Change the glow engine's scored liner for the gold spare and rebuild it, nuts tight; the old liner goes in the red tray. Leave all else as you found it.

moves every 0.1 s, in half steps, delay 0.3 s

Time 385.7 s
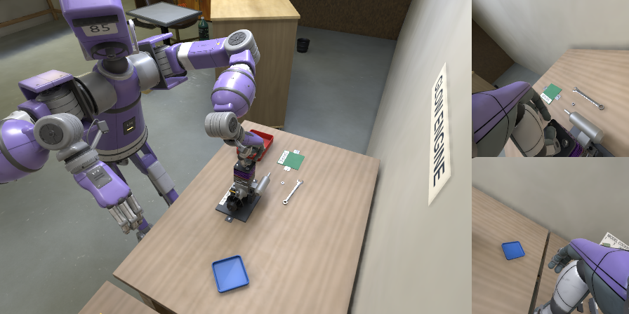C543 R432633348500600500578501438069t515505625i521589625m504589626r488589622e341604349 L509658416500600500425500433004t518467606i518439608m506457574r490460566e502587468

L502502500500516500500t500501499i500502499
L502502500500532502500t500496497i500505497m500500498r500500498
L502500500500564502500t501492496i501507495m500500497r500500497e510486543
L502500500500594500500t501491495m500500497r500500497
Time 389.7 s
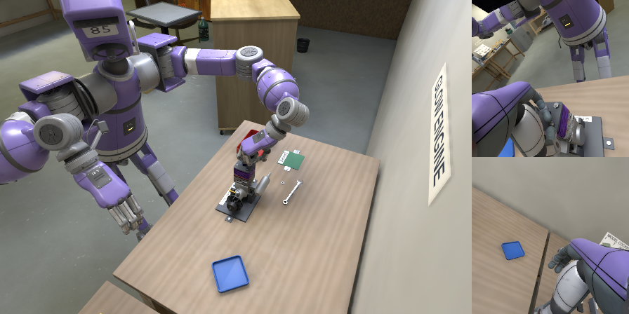C543 R432633348500600500578501438069t515505625i521589625m504589626r488589622e341604349 L510658415501600501590499544005t518467606i519440609m506456563r490457556e510603490

L500500502498402500500m500500506r500501505e489456564
L500500502498412500500m500501505r500501505
L498498502498420500500m500500502e483440524
L498498502498428500500m500500502e487454510
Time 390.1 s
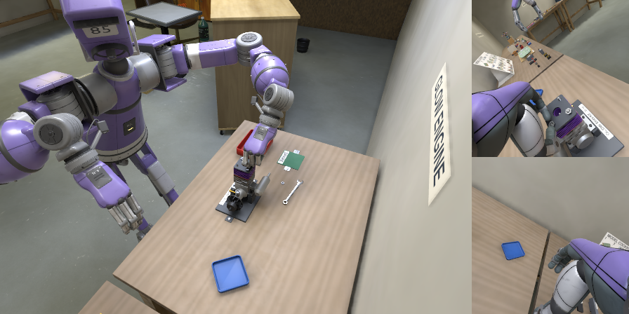C543 R432633348500600500578500438069t515505625i521589625m504589626r488589622e341604349 L510658415501600501543499590005t518467606i518439608m506456569r490459562e508597507

L498500502500432502500e495482505
L498502502500428502500e504516499
L500502502500422500500e509530493
L502496500498414498500
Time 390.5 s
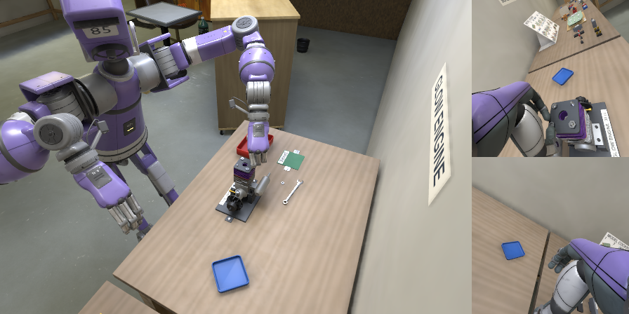C543 R432632348500600500578500438069t515505625i521589625m504589626r488589622e341604349 L510658415501600501487499599004t518467606i518439608m507457573r490459566e506588511

L500500500500400498500
L498498498500390498500e502478411
L498500498500386500500
L498500500500384500500
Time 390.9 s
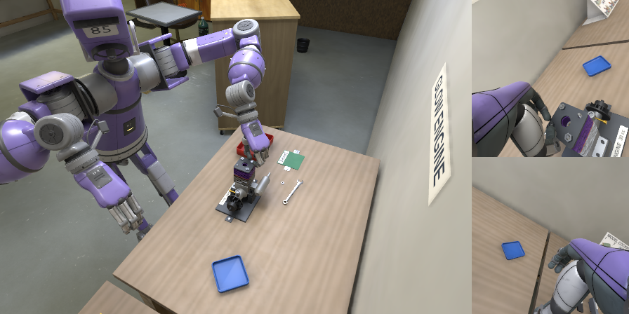C543 R432633348500600500578501438069t515505625i521589625m504589626r488589622e341604349 L510658416499600500434499575004t518467606i518439608m507457574r490459566e508591505

L498500500502386500500e487496391
L498502500504386499500
L496504499502386500500e475494403
Re498498498 L496508501502402502500e471484421
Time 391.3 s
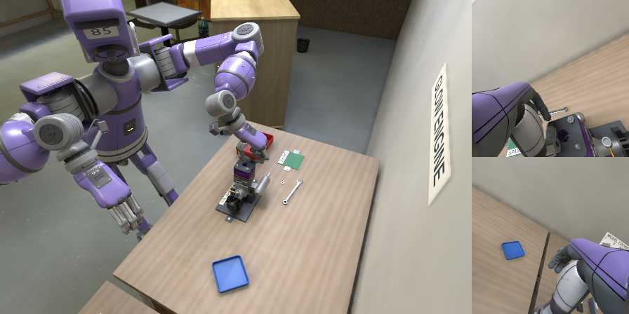C543 R432633348500600500578500438069t515505625i521589625m504589626r488589622e341604349 L510658416499600499400500503004t518467606i518439608m507457574r490459566e506589484

L498500498502444500500e480486454
hold
L500500502
hold
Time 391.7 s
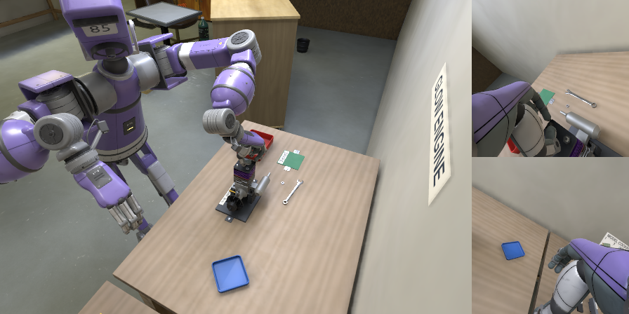C543 R432633348500600500578501438069t515505625i521589625m504589626r488589622e341604349 L509658416500600500424500435004t518467606i518439608m507457574r490459566e502588469

hold
L500502500t499499500i500502500
L502502502500502500500t499496500i500505500
Lt500496500
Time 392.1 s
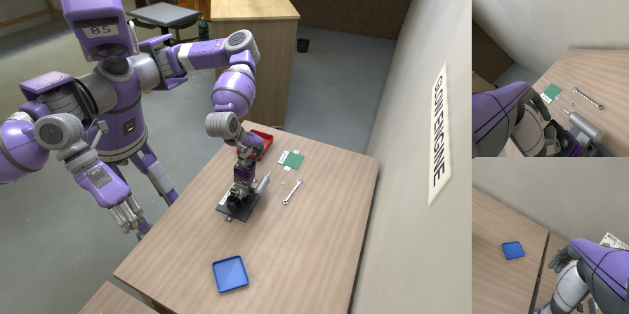C543 R432633348500600500578500438069t515505625i521589625m504589626r488589622e341604349 L509658416500600500426500433004t518467606i518439608m507457574r490459566e502588468

L500500500498506500500t500499500i501505500
L500500500500516500500t500502500i500505500
L502502500500532500500t500501499i500502499
L502502500500564500500t501497498i501504497m500500498r500500498e510486541
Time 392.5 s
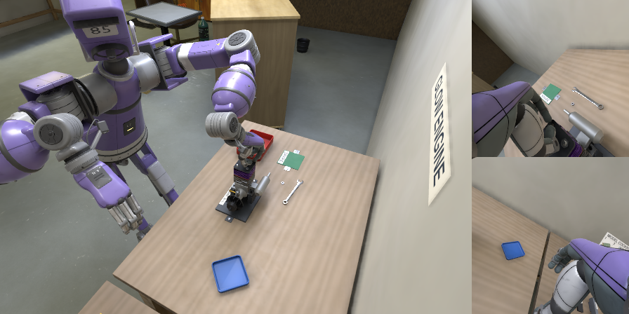C543 R432633348500600500578500438069t515505625i521589625m504589626r488589622e341604349 L509659416500600500424500435000t517465606i518443608m507457574r490459566e502588469

L502500500500594500500t501495498m500500497r500500497
L502500500500610500500t501494498i501505498m500500497e516484587
L502500500498612500500t500493497i501506497m500500497r500500497
L502500498498612500500m500500497r500500497e512506605
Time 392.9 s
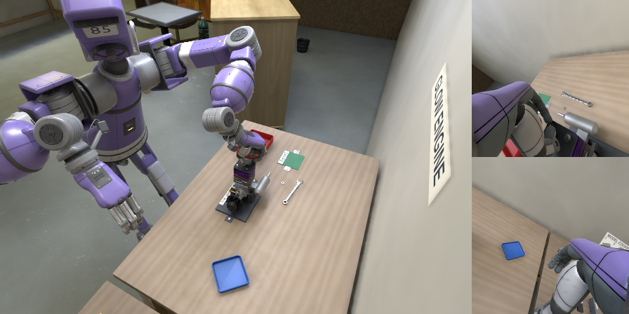C543 R432633348500600500578500438069t515505625i521589625m504589626r488589622e341604349 L510659416500600500404500473000t518466606i519445608m507457572r490459564e504585477

L502500498500612500500t500492496i501507496m500500497
L502500498500612500500t501491496i502508496m500500497r500499497e503520594
L502502500500612502500e494504577
L502502500500598502500t501490495i502509494m500500497r500499497
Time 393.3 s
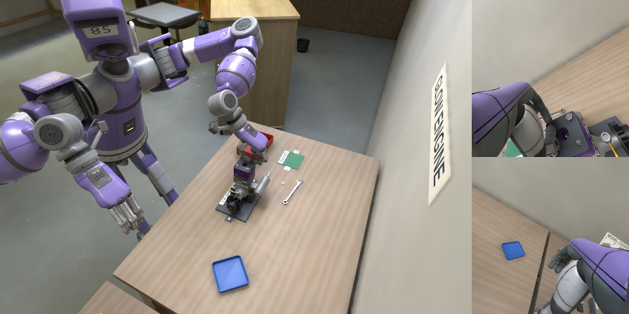C543 R432633348500600500578501438069t515505625i521589625m504589626r488589622e341604349 L510659416500600500414500552000t517465606i519444608m507456568r490459561e507586498

L500502498498580500500
L502500498498572500500
L502500498500570500500i501510494m500499498r500499499e509536505
L502500498500572500500
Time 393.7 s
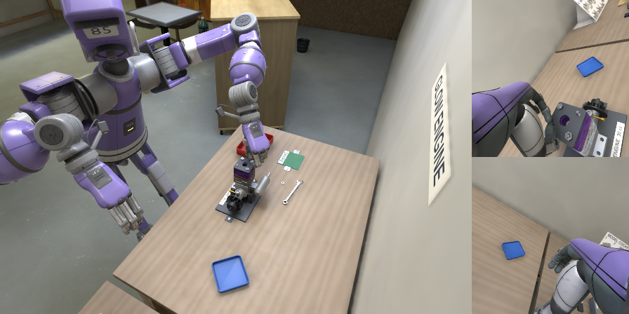C543 R432633348500600500578500438069t515505625i521589625m504589626r488589622e341604349 L510659415500600501469499595000t517464606i520444608m507456565r490458557e506587510

L502500498500574500500
L500502498500582500500
L500502498500594500500
L500502498500606500500e510530424
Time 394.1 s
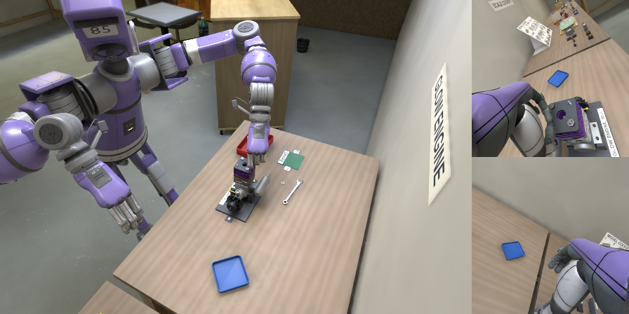C543 R432633348500600500578500438069t515505625i521589625m504589626r488589622e341604349 L510659415500600501520499598000t517464606i521444608m507455563r490457556e508596509

L498502498500612500500
L498502498500614500500
L498502498502614500500e489512386
L498502500502616500500t502491496r500500499
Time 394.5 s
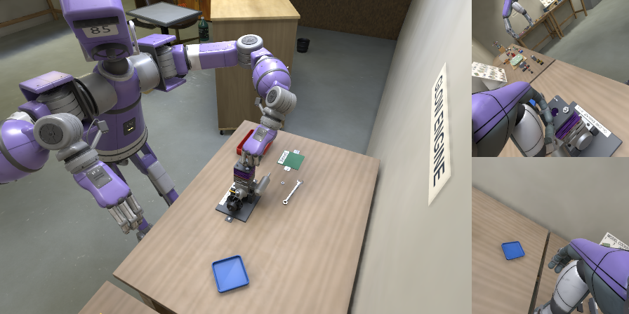C543 R432633348500600500578500438069t515505625i521589625m504589626r488589622e341604349 L510659415500600500580500559000t517464606i521444608m507455563r490457556e510603495

L498502500502612498500e474500397
L498500500502590498500
L500500500502544498500
hold
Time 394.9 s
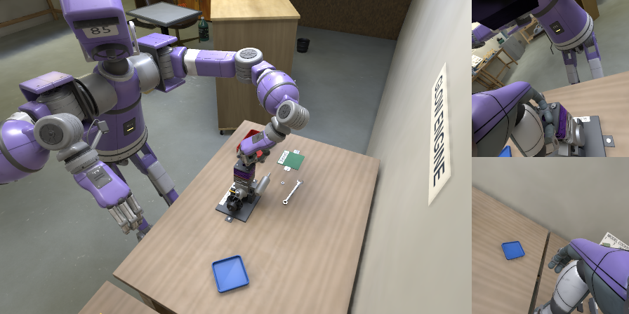C543 R432633348500600500578500438069t515505625i521589625m504589626r488589622e341604349 L509659415500600499598500481000t518464606i521444608m507455563r490457556e506605473

hold
L500502500502500500500
Lt501495498i500506497
L502502500t500499500i500501500
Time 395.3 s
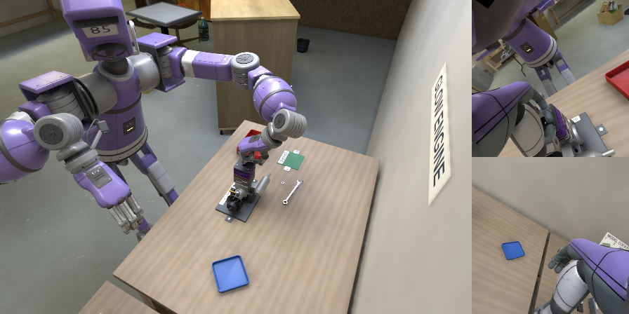C543 R432633348500600500578500438069t515505625i521589625m504589626r488589622e341604349 L509659415500600499593500463000t518464606i521444608m507455563r490457555e505605469

L504500499502494498500t500501500i500499500
L504500499502482498500t500502500i500498500
L504498499500456500500t500503501i500498500
L504498499500422500500t500504500i500497500e519498568
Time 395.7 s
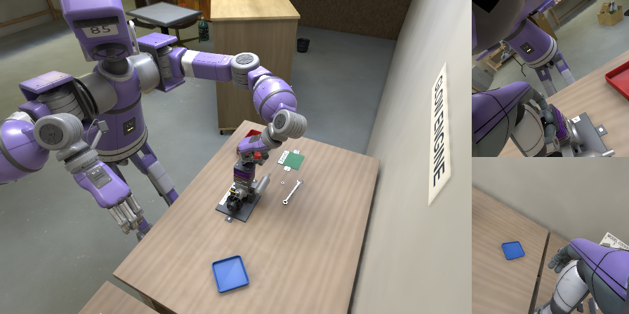C543 R432633348500600500578500438069t515505625i521589625m504589626r488589622e341604349 L509659415500600500593500464000t518464606i521443609m507455563r490457555e505605469

L504496501500396500500t500501500e523490596
L502496502498388500500i500498499
L502498502498384500500i499498499m500501502r500501502e512486615
L502500502498384500500i498499500m500501506r500501505
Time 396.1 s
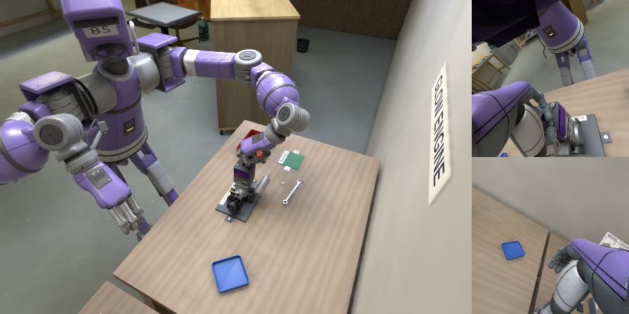C543 R432633348500600500578501438069t515505625i521589625m504589626r488589622e341604349 L510658414501600501599499514005t518468606i521440609m507455563r490457555e508604481

L500498502498392500500i498500500r500501506e495472594
L500498502498398500500i498500500m500500506r500501505
L500498502498408500500m500500506r500501505e487450552
Re502504500 L500500502498418500500r500501504
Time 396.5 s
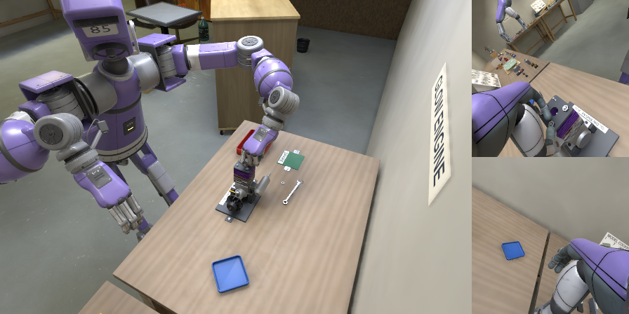C543 R432633348500600500578501438069t515505625i521589625m504589626r488589622e341604349 L510658415501600501557499582004t518467606i519439608m507457568r490458560e509600503

L498500502498426500500
L496504503500430502500
L498496500500426500500r500500501e497486505
L498500502500424500500e507526495
